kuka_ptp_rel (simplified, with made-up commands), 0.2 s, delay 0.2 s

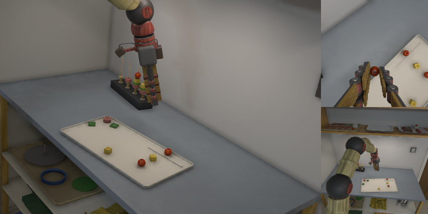R joints -2 22 27 75 -9 43 29, 745 1 139, 24 -10 -97, -36 -93 1, 20. Torso joints 29. Base. Camera 134 -1196 691, 43 81 -40, 90 -42 12

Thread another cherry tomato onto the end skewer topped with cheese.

PTP_REL {A1 -2.95, A2 2.08, A3 -1.58, A4 -2.86, A5 1.31, A6 2.00, A7 -3.64}
GRIP(15.9)
